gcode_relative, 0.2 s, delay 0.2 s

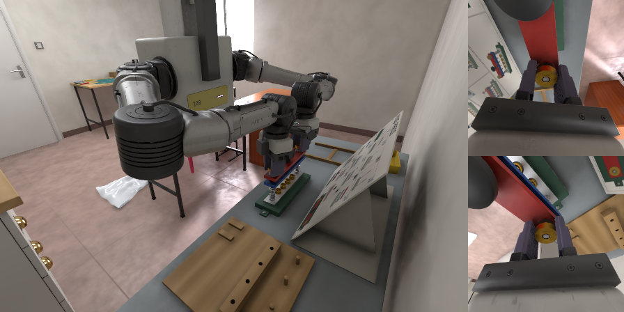R 416 -94 140, 0 0 -100, 85 -52 0, 29. L 414 90 141, 0 0 -100, -94 33 0, 29. Base. Camera 676 -587 472, -56 68 -47, 78 62 -4

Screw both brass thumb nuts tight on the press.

T1 G91 G1 X0.0 Y0.0 Z0.0 A0.0 B0.0 C-23.9 S0.0
T2 G91 G1 X0.0 Y0.0 Z0.0 A0.0 B0.0 C-24.1 S0.0
